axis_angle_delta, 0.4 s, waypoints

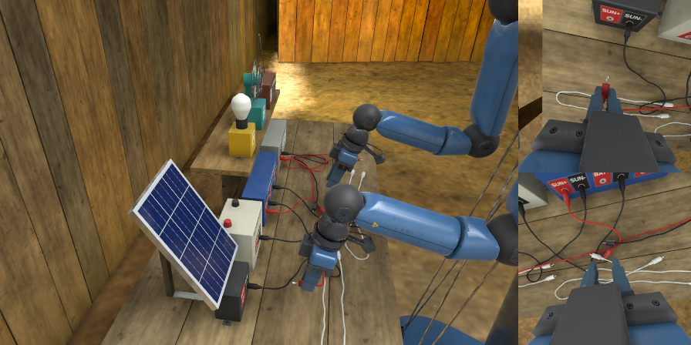R 453 -176 124, 34 1 -94, 0 -100 0, 28. L 493 227 109, 24 0 -97, 0 -100 0, 12. Base. Camera 485 870 769, 15 -84 -51, -98 -17 -1

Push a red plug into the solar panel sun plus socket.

right position: 0.0 -0.1 0.0; rotation: 1.00 0.00 0.07 0.2
left position: 0.0 -0.1 0.1; rotation: 0.99 0.01 -0.16 0.2; gripper: 0.0
base: 0.0 1.1 0.0
